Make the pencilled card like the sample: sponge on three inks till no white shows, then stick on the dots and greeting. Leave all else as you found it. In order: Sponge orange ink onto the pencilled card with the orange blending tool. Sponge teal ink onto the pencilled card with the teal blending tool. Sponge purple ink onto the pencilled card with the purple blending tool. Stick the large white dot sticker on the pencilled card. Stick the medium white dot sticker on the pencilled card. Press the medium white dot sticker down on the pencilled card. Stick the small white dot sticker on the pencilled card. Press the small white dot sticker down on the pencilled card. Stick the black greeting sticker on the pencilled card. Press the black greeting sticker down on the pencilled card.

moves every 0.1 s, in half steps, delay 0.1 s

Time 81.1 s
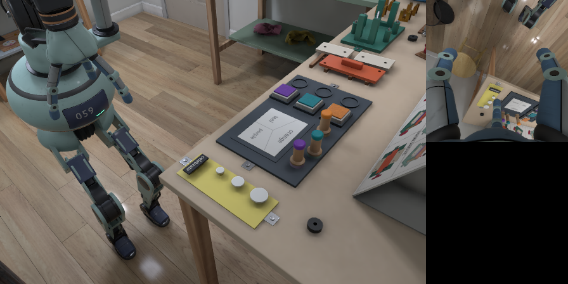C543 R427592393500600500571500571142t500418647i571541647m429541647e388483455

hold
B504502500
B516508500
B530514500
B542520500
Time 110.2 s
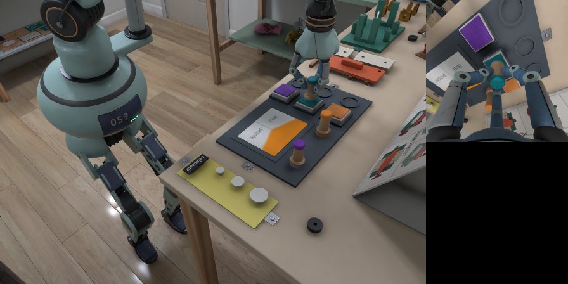C543 R549618423500600500597500477016t500485646i514508646m486508646e473515439

R499496498
R496490499
R480486496
R462486493
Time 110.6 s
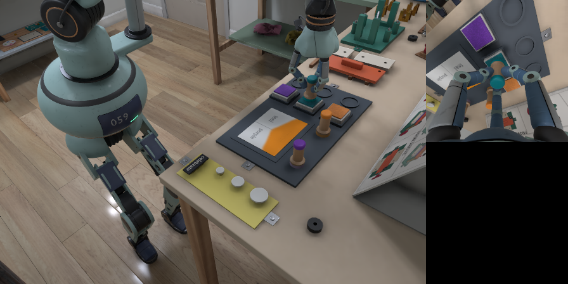C543 R548617423500600500597500477016t500485646i514508646m486508646e473515439

R440492490
R424498486
R422502485
R427508488
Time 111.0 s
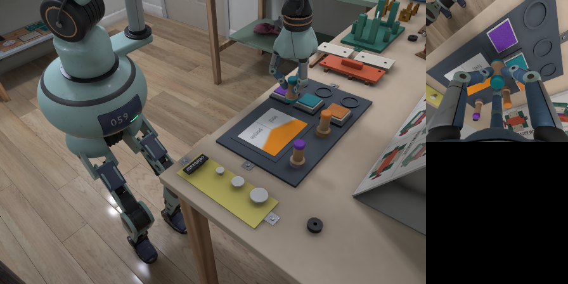C543 R534615421500600500597500477016t500485646i514508646m486508646e464506438

R443518491
R458526494
R477526495
R491524499
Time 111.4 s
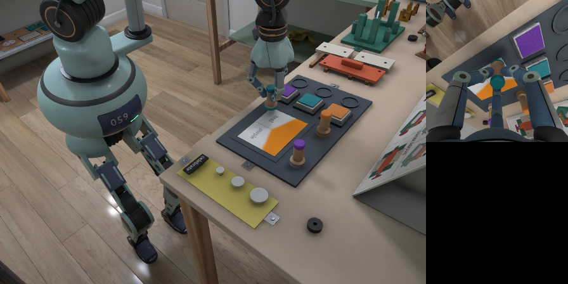C543 R523620419500600500597500477016t500485646i514508646m486508646e458501437

R498518501
R501512502
R511506513
R523504518
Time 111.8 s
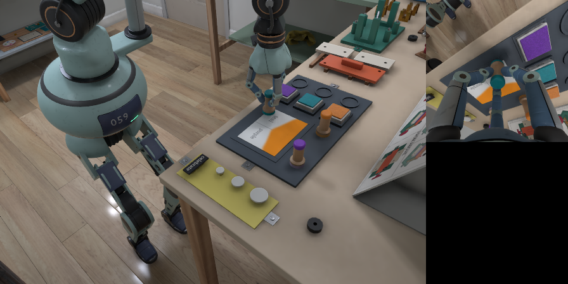C543 R523623420500600500597500477016t500485646i514508646m486508646e459502436

R532504494
R535504464
R540504456
R545504465
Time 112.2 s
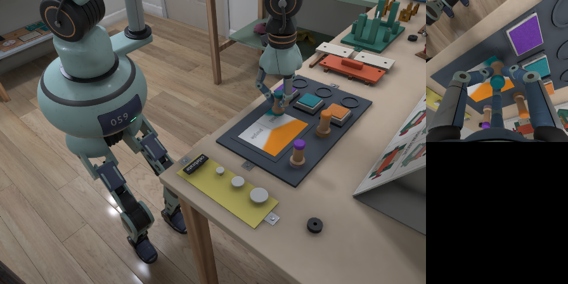C543 R529623417500600500597500477016t500485646i514508646m486508646e463506436

R542504474
R529504478i477486485m525487483
R493504479
R458504482
